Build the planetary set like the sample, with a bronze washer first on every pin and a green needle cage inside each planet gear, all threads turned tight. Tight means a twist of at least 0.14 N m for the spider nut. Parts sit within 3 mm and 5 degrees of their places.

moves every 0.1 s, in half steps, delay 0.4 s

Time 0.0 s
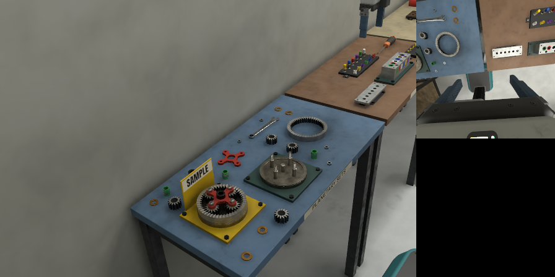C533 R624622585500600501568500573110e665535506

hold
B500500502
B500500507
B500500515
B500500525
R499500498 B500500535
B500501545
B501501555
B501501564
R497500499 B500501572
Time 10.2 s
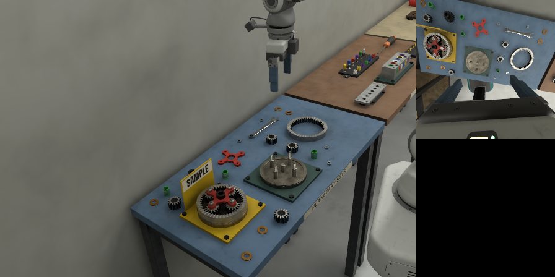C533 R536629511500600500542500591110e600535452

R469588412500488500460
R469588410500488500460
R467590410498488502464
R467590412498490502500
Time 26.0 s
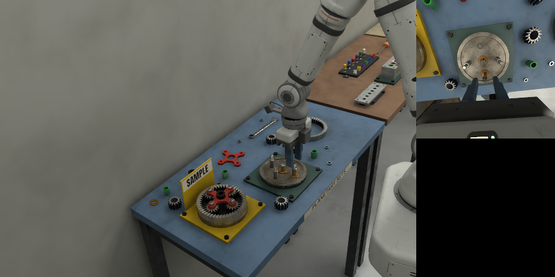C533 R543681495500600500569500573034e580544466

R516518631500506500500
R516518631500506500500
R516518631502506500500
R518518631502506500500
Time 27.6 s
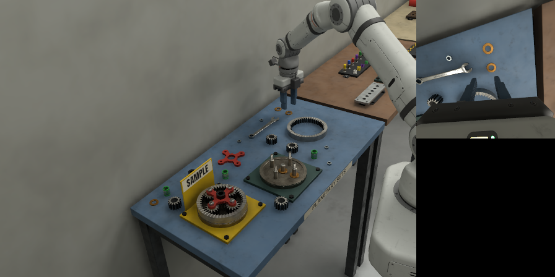C533 R557691595500600499580500560040e585585520

hold
R500500500
R502506498
R503520493
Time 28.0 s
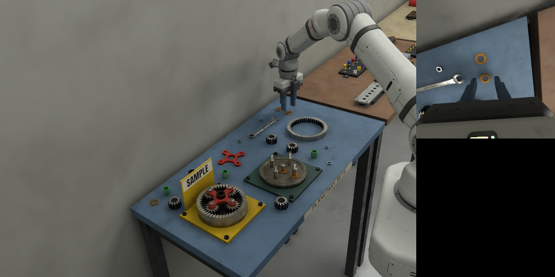C533 R557695598500600500580500560040e585589523

R503526493
R501526496
R500516498500500500479
hold
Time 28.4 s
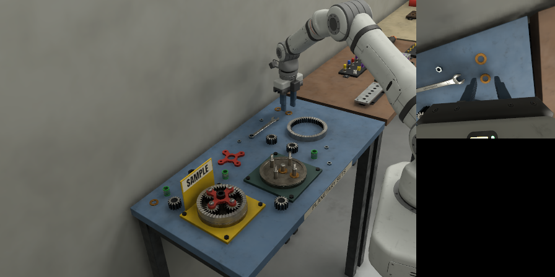C533 R557697598500600500580500560040e585590523

R500500500
hold
hold
hold
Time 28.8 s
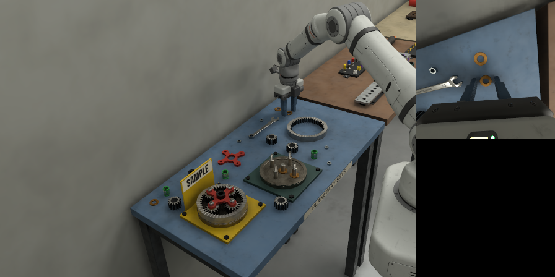C533 R557700597500600500580500560039e585591523

R500490498
R499472494500500500490
R494462475
R483466446500498500500
R474474419500494498500
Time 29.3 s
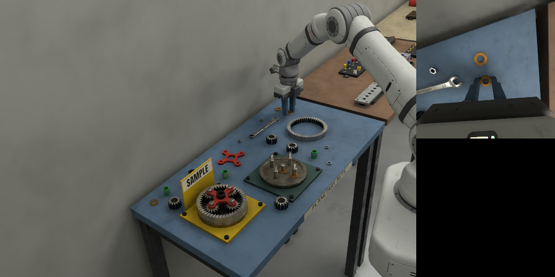C533 R557700597500600500580500560027e585591523

R469476400500494498500
R465476388500494500500
R464474382498494500500
R464474384498492500500
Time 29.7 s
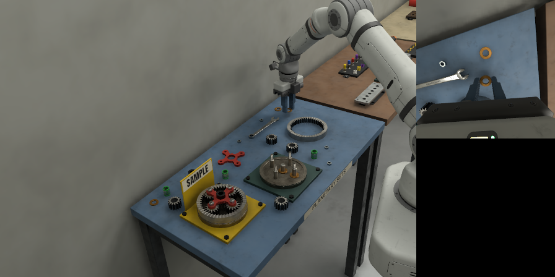C533 R556695592500600500580500560027e584584519

R465476386498492500500
R464476384498494500500
R464474384500494500500
R464474384500494500500
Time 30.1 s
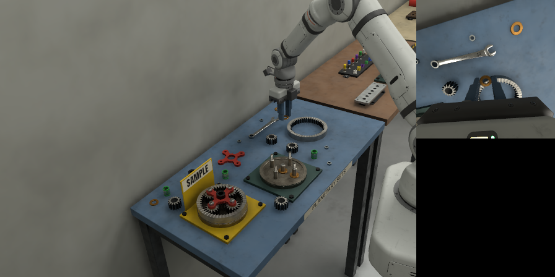C533 R549690570500600501577499564027e581570507

R465474386498494500500
R465476386498494500500
R465476386498494500500
R468480396498494500500
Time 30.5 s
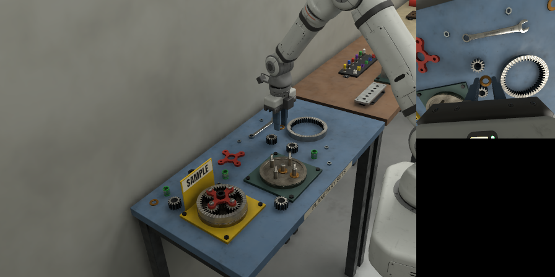C533 R541685546500600501574499567027e578559493

R473490413498494500500
R480504441
R488518467500498500500
R496522488
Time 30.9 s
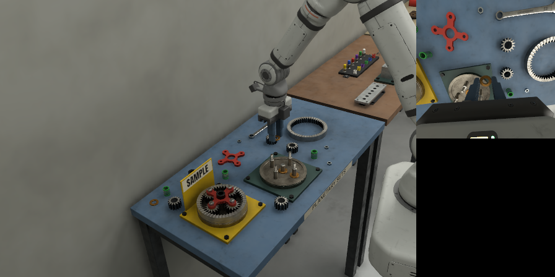C533 R533679522500600500571500571027e576551478

hold
R500502500
hold
hold
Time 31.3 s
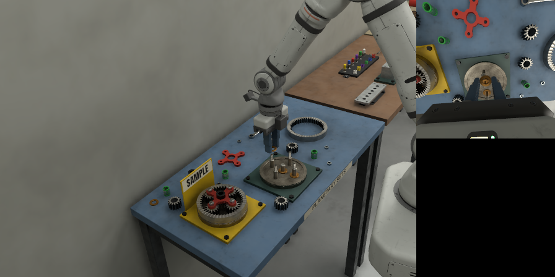C533 R529681508500600500569500573027e574549472

R498502498
R497506496
R497520496
R500532498
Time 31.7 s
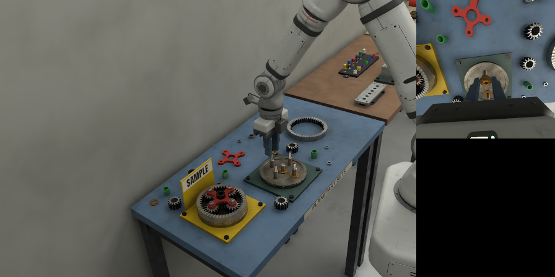C533 R529681508500600500569500573027e574549472

R500532500
R500524500
R502526500
R500532500
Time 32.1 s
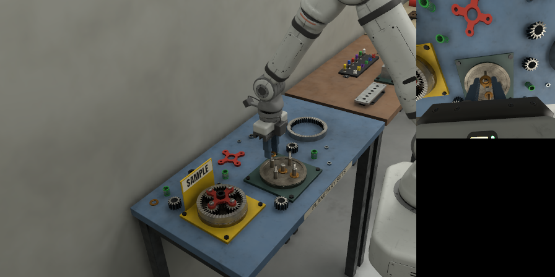C533 R529684507500600500569500573027e572550473

R500534500
R500526500
R500514500
hold
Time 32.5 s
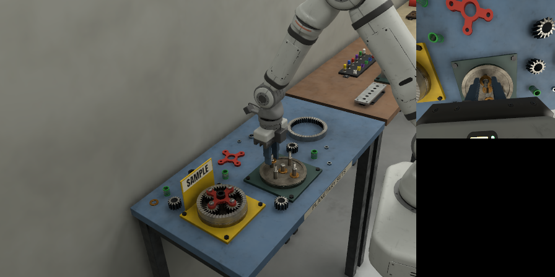C533 R529690507500600500569500573027e569553475

hold
hold
R500500500500500500510
R500500500500500500507
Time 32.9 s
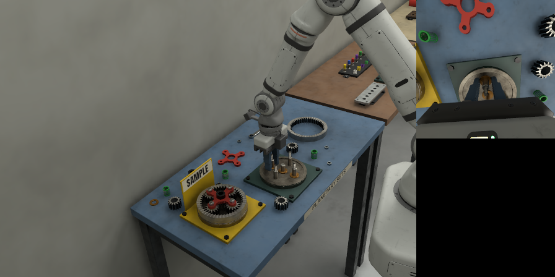C533 R528695508500600500569500573027e566556478

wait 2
R502486500
R502464500
R500438502
R501420504
R503426520500502500500
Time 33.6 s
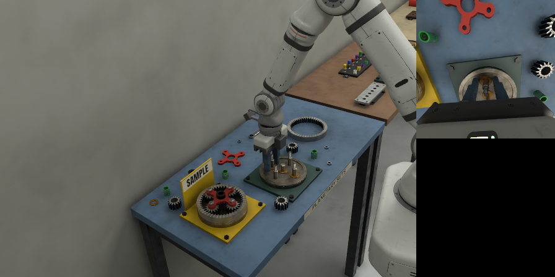C533 R528695508500600500569500573034e566556478

R510454545500506500500
R515486577500510500506
R519510604500514500500
R522520618500516500500
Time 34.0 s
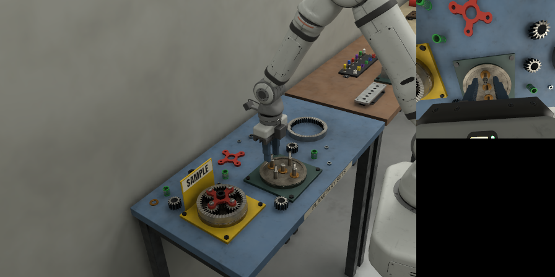C533 R529684508500600500569500573034e572550473

R522522622500516500500
R522520622500514500500
R524520622500514500500
R524522622502516500500
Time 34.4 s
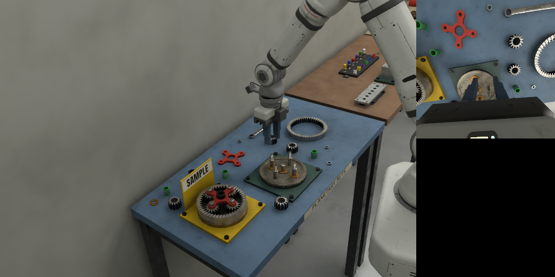C533 R531679522500600500573500568038e576551478

R524522622502516500500
R522522622502514500500
R522520622502514500500
R522522622502516500500
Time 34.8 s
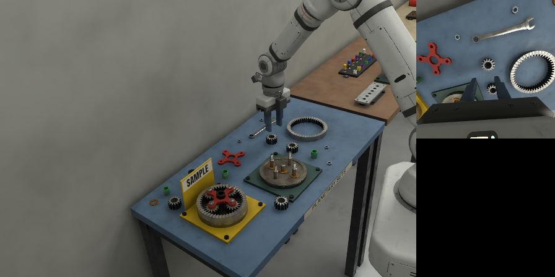C533 R536683547500600499580501560040e576560493

R524520622502516500500
R524520620500516500500
R521520616500514500500
R518522596502512500500
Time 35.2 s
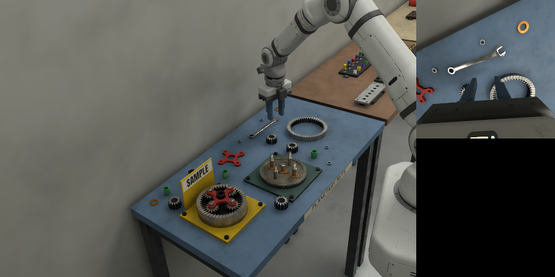C533 R541687573500600500586500551040e578573508

R511520567502508500500
R506514537
hold
hold
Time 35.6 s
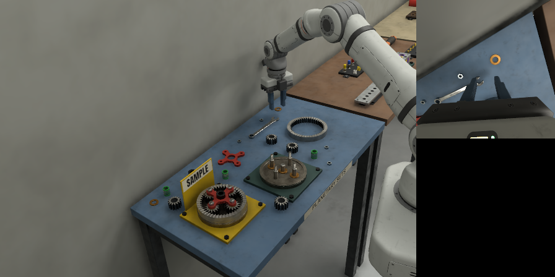C533 R547692598500600499591500541040e580592522

hold
hold
hold
R500514498
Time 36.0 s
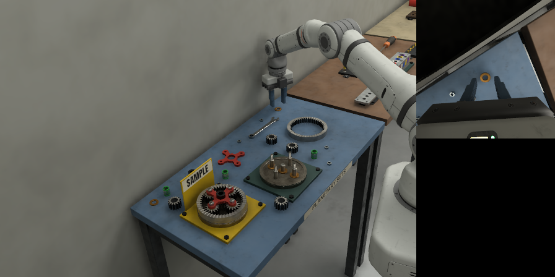C533 R549695607500600499593500537040e581603527

R500526498
R500530498500502500500
R500522498500502500479
hold
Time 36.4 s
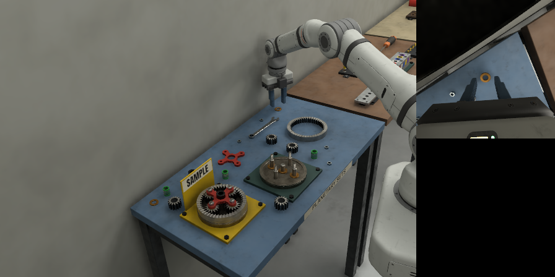C533 R548695607500600500593500537040e581603527

hold
R500500500
hold
hold
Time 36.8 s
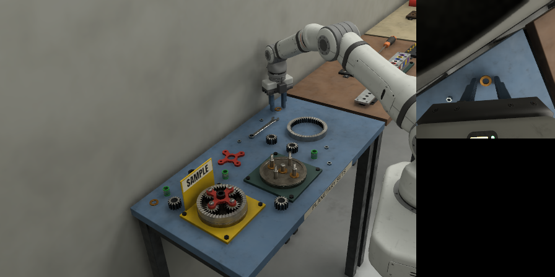C533 R548700607500600500593500537039e580605527

R500496500
R499482496500500500490
R499464484500504500500
R494462454500512500500
R489472421500522500500
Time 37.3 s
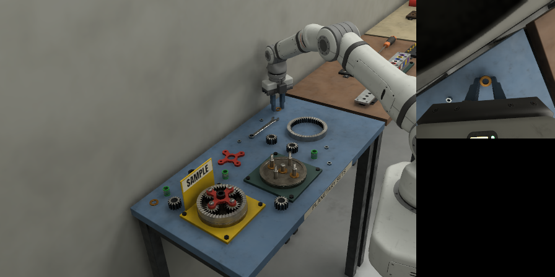C533 R548700607500600500593500537026e580605527

R482478393500530500500
R480478380500536500500
R481478373500538500500
R480478371498536500500
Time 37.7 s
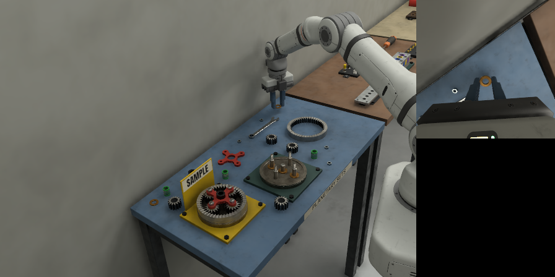C533 R547695601500600500595500531026e580598524

R480478371498536500500
R481478373498536498500
R481478373498536498500
R481478373498536500500
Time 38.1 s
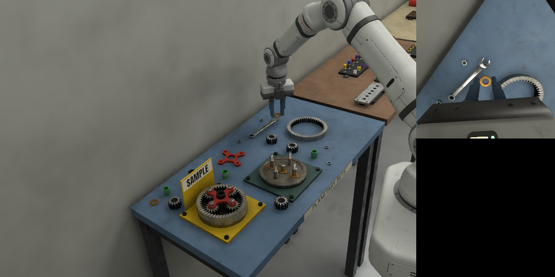C533 R543690573500600501600500503026e578573508

R480478371500538500500
R481478373500538500500
R481478373498536500500
R481478373498536500500
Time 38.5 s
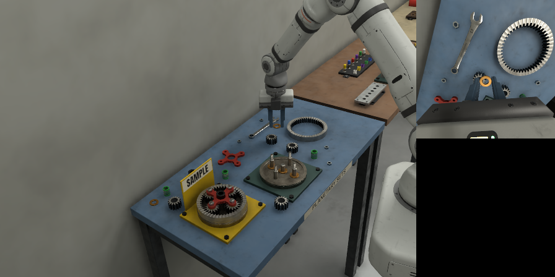C533 R539686550500600500598500481026e577563497

R481478373500536500500
R481480377500536498500
R482486392498534500500
R485496413498528500500
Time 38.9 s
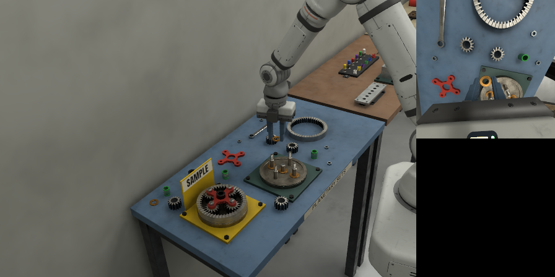C533 R535681523500600500590500456026e576552481

R491512447498516500500
R496524474
R499520492
hold
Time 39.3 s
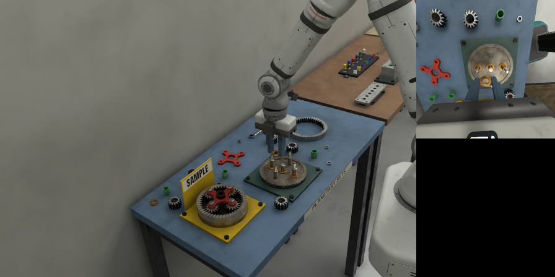C533 R531678499500600501576500435026e577546467

hold
hold
R498502500
R498506498
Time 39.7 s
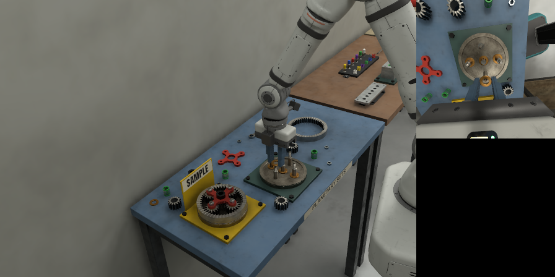C533 R530681494500600500573500432026e575546465

R498520498
R498532500
R500534500
R500526500
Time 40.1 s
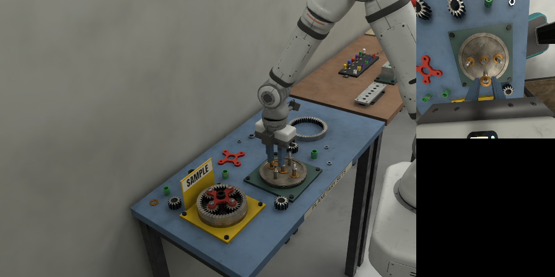C533 R530682494500600500573500432026e574546465

R502526500
R500532502
R500534500
R500528500
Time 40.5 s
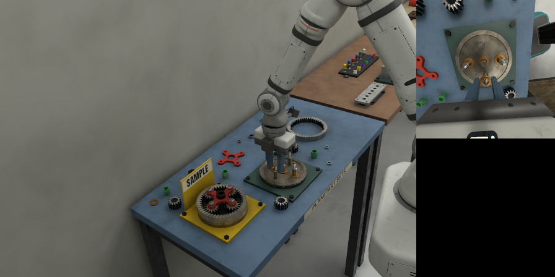C533 R530688493500600500573500432026e570549468

hold
R500504500
hold
hold
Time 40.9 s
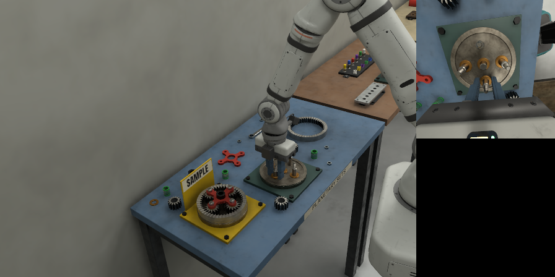C533 R530695494500600500573500432026e566553471

R500502500500500500510
R500502500500500500508
hold
hold
R500486502
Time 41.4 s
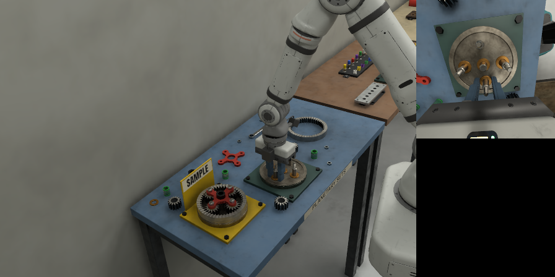C533 R530695494500600500573500432027e565553471

R500462502
R498430500
R491400497
R469398495500490500500
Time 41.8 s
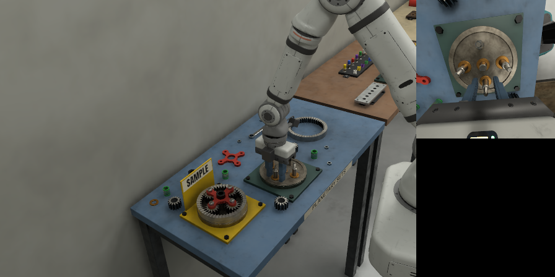C533 R530694494500600500573500432035e566553470

R436420492500470500500
R401452490500452498500
R378472488500442498500
R370482485500440500500
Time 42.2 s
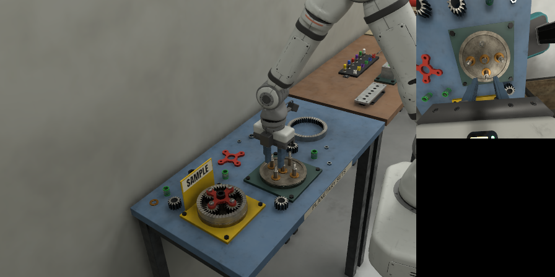C533 R528679494500600500573500432035e574547465

R369484483498440502500
R369484483498440502500
R368484486500440500500
R368482486500440500500
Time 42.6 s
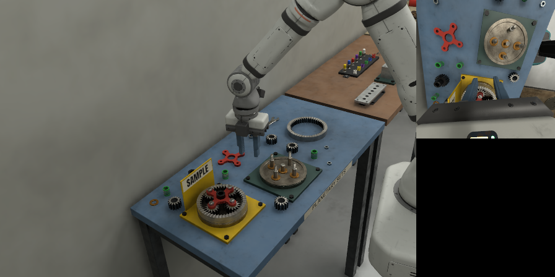C533 R507669491501600500592499461035e571547461

R368484486498440502500
R368484486498440502500
R368484486500440502500
R372492485500440502500
